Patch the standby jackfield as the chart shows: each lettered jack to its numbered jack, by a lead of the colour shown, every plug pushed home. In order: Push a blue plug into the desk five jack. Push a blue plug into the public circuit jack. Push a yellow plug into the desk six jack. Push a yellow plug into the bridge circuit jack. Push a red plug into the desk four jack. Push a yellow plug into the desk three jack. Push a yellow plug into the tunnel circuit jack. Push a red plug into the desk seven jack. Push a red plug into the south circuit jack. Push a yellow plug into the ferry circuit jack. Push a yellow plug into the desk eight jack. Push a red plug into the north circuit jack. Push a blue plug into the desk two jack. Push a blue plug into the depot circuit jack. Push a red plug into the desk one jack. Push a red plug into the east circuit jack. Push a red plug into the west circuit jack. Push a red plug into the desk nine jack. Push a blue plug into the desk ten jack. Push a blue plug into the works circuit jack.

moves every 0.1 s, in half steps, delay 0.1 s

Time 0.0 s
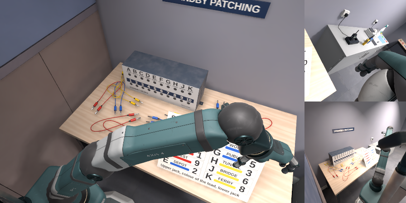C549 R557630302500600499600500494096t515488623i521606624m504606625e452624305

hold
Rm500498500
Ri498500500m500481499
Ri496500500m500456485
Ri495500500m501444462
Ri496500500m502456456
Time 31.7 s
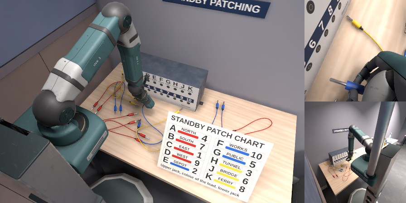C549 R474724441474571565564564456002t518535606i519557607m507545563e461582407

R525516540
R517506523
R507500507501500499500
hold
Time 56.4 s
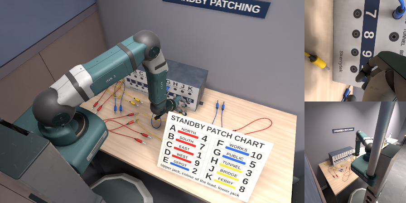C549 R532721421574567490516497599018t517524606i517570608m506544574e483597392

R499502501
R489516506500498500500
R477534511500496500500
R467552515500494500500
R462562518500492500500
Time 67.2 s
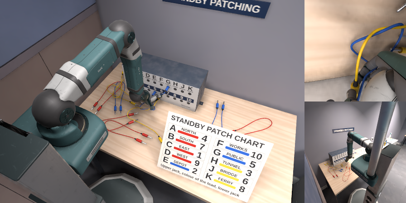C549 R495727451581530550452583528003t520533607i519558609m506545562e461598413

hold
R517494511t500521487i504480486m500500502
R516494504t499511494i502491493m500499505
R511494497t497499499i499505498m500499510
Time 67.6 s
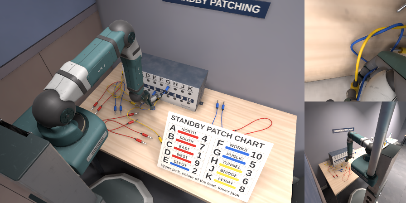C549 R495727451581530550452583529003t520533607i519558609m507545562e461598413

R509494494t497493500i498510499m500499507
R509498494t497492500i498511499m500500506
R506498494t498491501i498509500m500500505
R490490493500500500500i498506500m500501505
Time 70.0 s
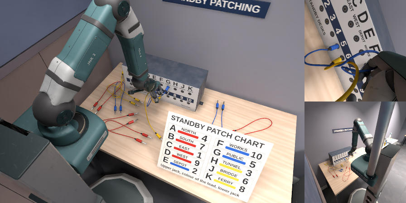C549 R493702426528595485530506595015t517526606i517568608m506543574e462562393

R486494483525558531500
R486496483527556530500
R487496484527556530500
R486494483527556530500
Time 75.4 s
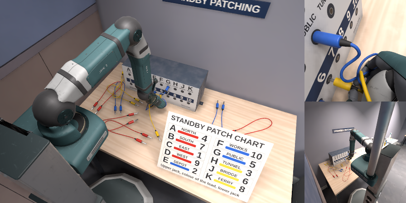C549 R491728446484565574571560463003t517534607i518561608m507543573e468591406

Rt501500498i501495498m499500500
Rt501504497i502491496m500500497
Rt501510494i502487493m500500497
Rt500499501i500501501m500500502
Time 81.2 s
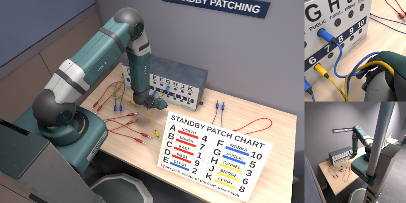C549 R487720431475579556593536489039t515510616i515585617m506543574e471581399

R494500494493478487500
R494500497493476487500
R494500497492476489500
R493500496492478489500
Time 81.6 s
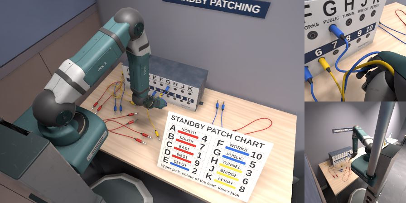C549 R486720429475585547596527504039t515510616i515585617m506543574e471581399

R493498496493478487500
R494500497493478487500
R494500497490478487500
R494500497490476487500
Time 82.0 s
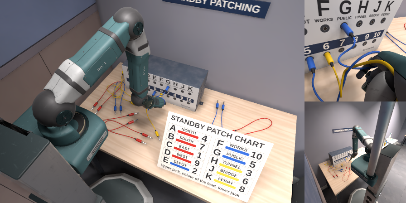C549 R485720428476589538596518519039t515510616i515585617m506543574e470581399

R494498497492476486500
R494498497493478487500
R494500497493478487500
R493500496492478489500
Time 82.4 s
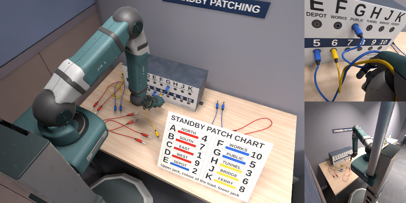C549 R484720427479594528593511534039t515510616i515585617m506543574e470581400

R493500496492478489500
R494500497492478486500
R494500497492478486500
R494500497493478487500
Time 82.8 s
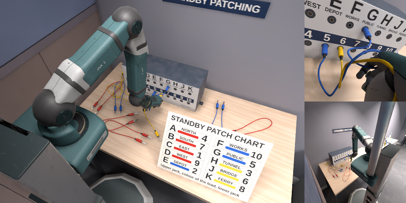C549 R483720426485597518587504549039t515510616i515585617m506543574e469580400

R494498497493478487500
R494498497490478487500
R493500496490478487500
R493500496492478486500
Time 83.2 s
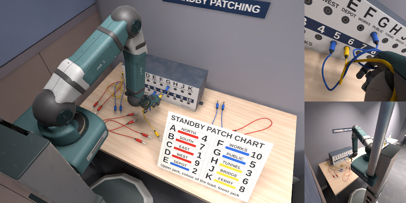C549 R482720425492599510578500563039t515510616i515585617m506543574e469580401

R494500497492478486500
R494500497493480487500
R494500497493484490500
R497500500497490494500
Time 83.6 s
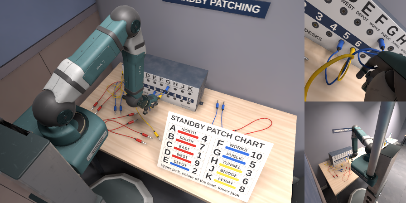C549 R481720423501600504567497574039t515510616i515585617m506543574e468580401

R499500501
Ri501499500
hold
hold
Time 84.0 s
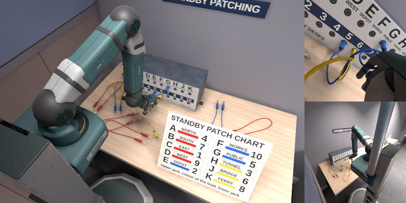C549 R481720423502600503565496576039t515510616i515584617m506543574e468581402

Ri500499499m500501500
R500498500t500498503i500503506
R503486506t502496507i500505509
R506472511t502495507i500506509
R507462513500498500500t501497504
R504460510t499499501
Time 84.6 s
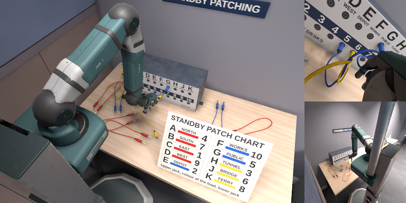C549 R482717425502600503565496576047t516506622i515591625m506544574e467578401

R504458507
R503458506t499499500i500498500
R503458503i500497499
R501458501
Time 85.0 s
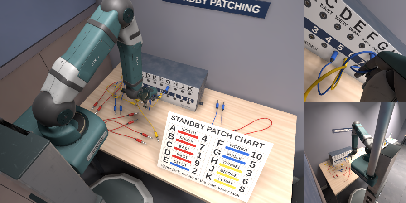C549 R483708426502600503564496576048t515505623i515592626m506544574e463569398

R501460501i500498498
R500464503m500499500
R500478503
R501492501
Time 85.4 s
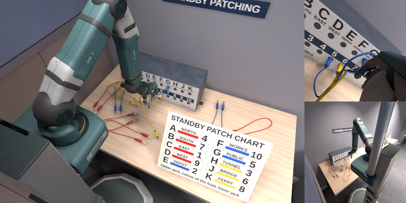C549 R483700427502600503564496576047t515504623i516588624m506544574e460561393

hold
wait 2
Ri500501500m500501500
Rt500498501i500503501m500500504
Rt500493501i502509501m499502520
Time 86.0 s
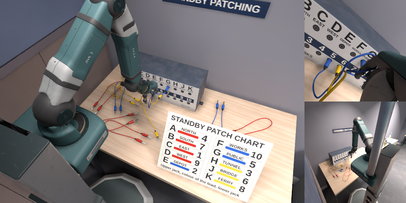C549 R483699427502600503564496576047t515504623i516589624m506543574e459560393

Rt500488501i504510502m498522542
Rt500487499i505513499m498555545
Rt500490499m499555531
Rm500541511
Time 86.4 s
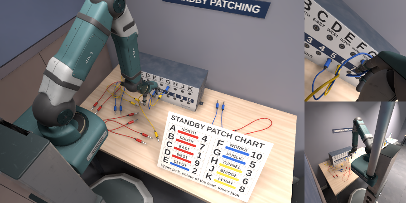C549 R483699427502600503564496576083t515491624i520604625m504574622e459560393

Rm500523500
Rm500510500
hold
hold
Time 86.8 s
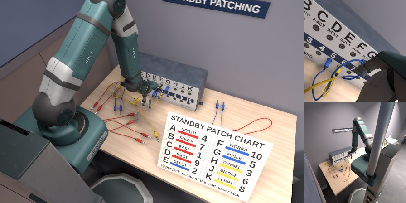C549 R483699427502600503564496576096t515488623i521601626m504607626e459560393

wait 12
R499484499
R499466499
R499454496
R499452496i501505498
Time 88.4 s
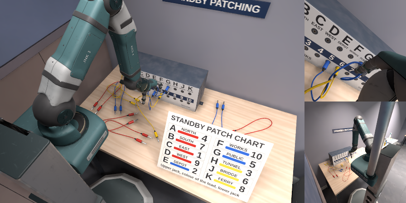C549 R483694427502600503564496576096t515488623i521601626m504607626e458557391

R499456496
R499462499
R500476500i500506498
Ri500507497
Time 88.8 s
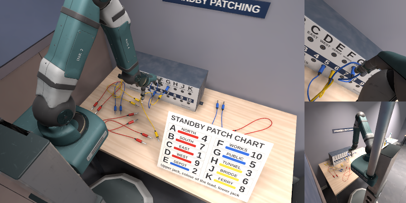C549 R482685426503600503564496576096t515488623i521601626m504607626e453549385

Ri500507497
Ri500506498
hold
hold
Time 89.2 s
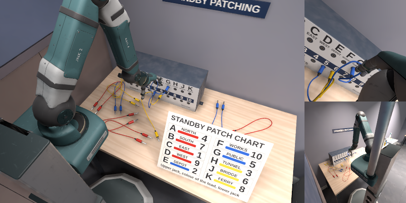C549 R482685426502600503564496576096t515488623i521606624m504607626e452548384

Rm500499499
hold
Ri501505498m500490501
Rm500487501
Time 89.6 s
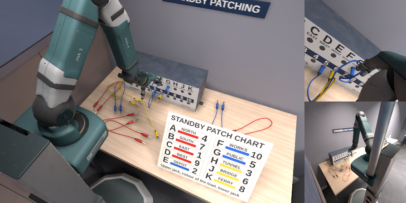C549 R482685426502600503564496576096t515488623i521608623m504606625e452548384

Ri501505498m500487501
Ri501505497m500490500
Ri501505497m500493499
hold
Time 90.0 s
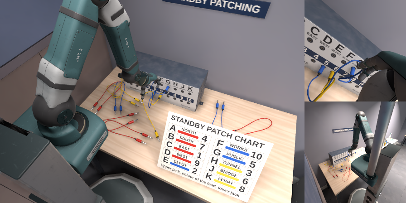C549 R482685426502600503564496576096t515487623i523613621m504591626e452548384

hold
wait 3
R492486500500498500500
R483472500500496500500
R477464500500496500500
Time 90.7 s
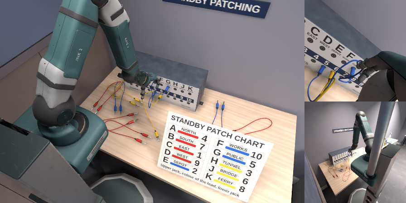C549 R482684426502600503564496577096t515488623i523613621m504588625e451547384

R475462500500494500500
R477462503500494500500
R482468501500496500500
R487480501
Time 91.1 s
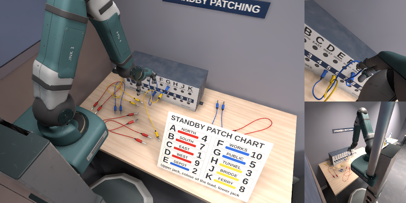C549 R477676426503600503561496579096t515488623i523612621m504588625e445541378

hold
R499498501
hold
hold
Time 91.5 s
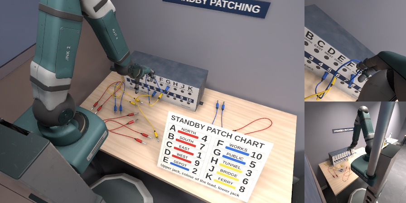C549 R476674426502600503560497580096t515488623i523612621m504588625e443539376

hold
hold
hold
hold
R499504499499492493500
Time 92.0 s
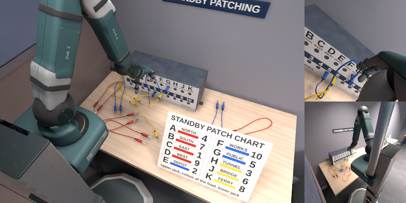C549 R476674426502600503560497580096t515488623i523612621m504588625e443539376

R499510496497484486500
R499516496497480483500
R499518493497478480500
R499520493496476479500
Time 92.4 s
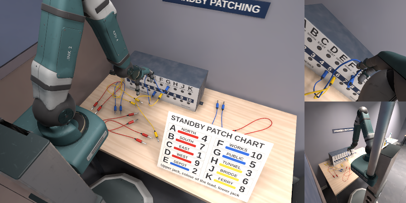C549 R476676425510600501552494585096t515488623i523612621m504588625e444541378

R500518494496476479500
R500520494494478477500i500505497
R499520493496478476500
R499520493496478476500
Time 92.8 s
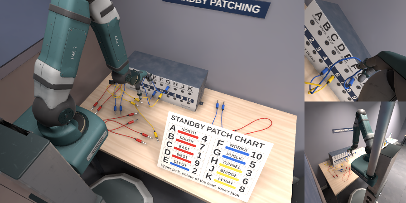C549 R477680424526597500535490593096t515488623i523613621m504588625e447544383

R499520493494478477500
R499520493494480477500i500505497
R499520493494480477500
R500520492493480476500
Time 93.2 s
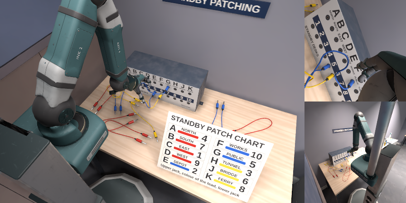C549 R477684423542591502518489598096t515488623i523614621m504588625e450550388

R500520492493480476500i501505497
R499520493493480476500
R500520494493480476500
R500520494494484477500i500505497
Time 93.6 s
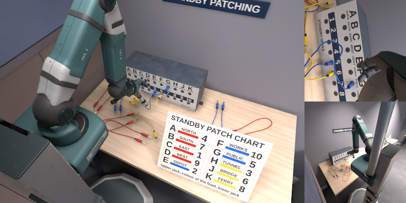C549 R477688421557582505501493600096t515488623i523615620m504588625e454557394

R500516494496486482500
hold
R499502499500498497500i500505497
hold
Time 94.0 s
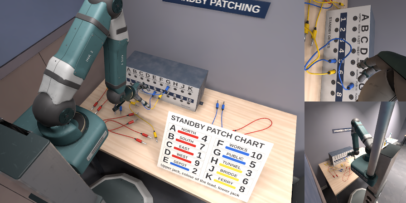C549 R478691420566574509491497600096t515488623i523615620m504588625e456563398

hold
hold
Ri499502499m500495499
Ri497498501m500479491
Ri494492503m501459469
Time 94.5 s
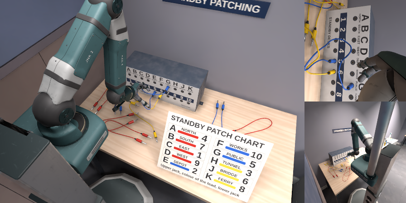C549 R478691420566574509491496599096t515488623i522616620m504587625e456563398

Ri494489504m502462460
Rm502477460
hold
Rm500499490
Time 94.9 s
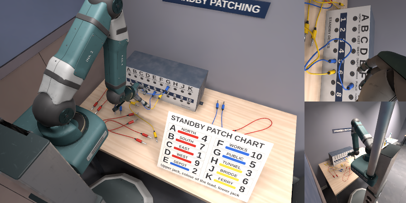C549 R478691420566574509491496599073t515488623i516607623m506545585e456563398

Rm500500497
hold
Rm500500499
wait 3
R513512493496506507500t500512501i500488502
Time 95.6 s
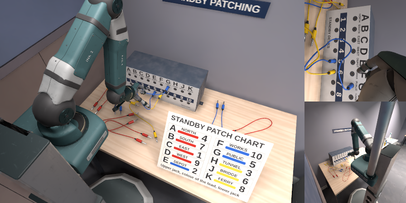C549 R478691420566574509491496599072t515488623i516606623m506544575e456563398

R526528486491516517500t500517500i500481497
R540546478489528531500t500516498i500483496
R548560469489538540500t500512492i500485485
R547564459496546538500t500513484i500488485
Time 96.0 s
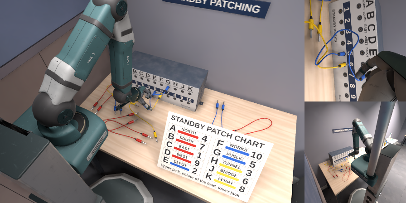C549 R483699416554584495506502600046t516504622i516586621m506544574e460564396

R538566451506552534500i501490489
R530562445515556530500t500511490i501490496
R524560442521558524500t501511496i501494499
R520560441523558520500t502510499i501495500
